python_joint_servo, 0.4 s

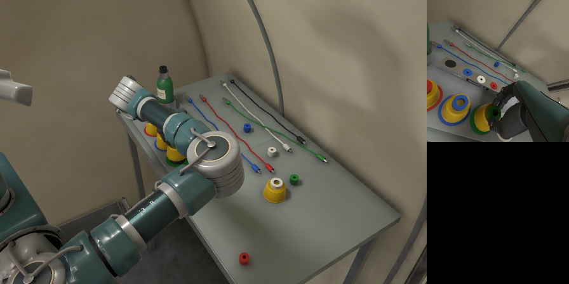R joints 100 4 -94 97 -117 99 -69, 515 135 85, 3 2 -100, 94 -34 2, 24, tips 16 28 124, 24 67 125, 7 67 125, -10 43 56, -22 42 51. Torso joints 625. Base. Camera 76 -530 794, 49 56 -67, 75 -66 0
arm.servo_j([1.745, 0.065, -1.636, 1.691, -2.040, 1.724, -1.199])
arm.gripper.move(0.024)
arm.move_thumb(0.016, 0.028, 0.124)
arm.move_index(0.024, 0.067, 0.125)
arm.move_middle(0.007, 0.067, 0.125)
arm.move_ring(-0.010, 0.043, 0.056)
arm.move_little(-0.022, 0.042, 0.051)
torso.move(0.625)
base.move(0.000, 0.000, 0.000)

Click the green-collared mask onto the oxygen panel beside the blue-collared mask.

arm.servo_j([1.728, 0.068, -1.658, 1.698, -2.063, 1.711, -1.184])
arm.gripper.move(0.009)
arm.move_thumb(0.017, 0.037, 0.122)
arm.move_index(0.023, 0.063, 0.124)
arm.move_middle(0.007, 0.062, 0.123)
arm.move_ring(-0.010, 0.044, 0.055)
arm.move_little(-0.021, 0.042, 0.051)
